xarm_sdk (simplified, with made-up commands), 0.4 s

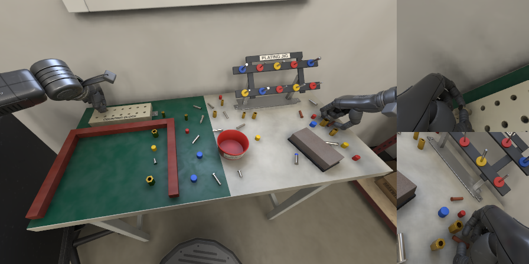R 582 -401 2, 0 0 -100, 81 59 0, 4, tips 18 33 106, 18 61 108, 6 44 74, -10 40 66, -21 39 60. L 551 412 38, 9 5 -99, -88 -46 -10, 0, tips 18 -35 106, 19 -54 108, 7 -45 63, -10 -42 56, -22 -42 51. Base. Camera 161 10 406, 64 9 -76, 12 -99 -2
right.set_servo_cartesian([582.1, -400.7, 2.4, -179.9, 0.0, 126.0])
right.set_gripper_position(39)
right.move_thumb(17.7, 32.8, 106.0)
right.move_index(18.1, 60.8, 107.6)
right.move_middle(6.0, 43.6, 74.1)
right.move_ring(-9.7, 40.1, 66.3)
right.move_little(-21.3, 39.1, 59.7)
left.set_servo_cartesian([551.3, 412.0, 38.2, -174.2, 0.5, -62.3])
left.set_gripper_position(0)
left.move_thumb(17.8, -35.2, 106.1)
left.move_index(19.2, -53.7, 107.9)
left.move_middle(6.7, -45.3, 62.8)
left.move_ring(-10.0, -42.4, 56.1)
left.move_little(-21.9, -41.9, 50.8)
base.move(0.0, 0.0, 0.0)

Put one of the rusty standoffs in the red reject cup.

right.set_servo_cartesian([582.0, -400.6, -6.6, -179.9, 0.0, 126.0])
right.set_gripper_position(0)
right.move_thumb(17.9, 37.5, 105.9)
right.move_index(18.4, 54.2, 107.8)
right.move_middle(5.7, 43.8, 73.8)
right.move_ring(-10.2, 40.1, 66.2)
right.move_little(-21.4, 38.7, 59.4)
left.set_servo_cartesian([551.2, 412.2, 28.0, -174.2, 0.4, -62.4])
left.set_gripper_position(23)
left.move_thumb(17.8, -32.6, 106.0)
left.move_index(18.9, -56.7, 108.2)
left.move_middle(6.8, -44.8, 63.1)
left.move_ring(-10.1, -42.6, 56.0)
left.move_little(-21.4, -41.5, 51.1)
base.move(-0.1, -0.3, 0.0)
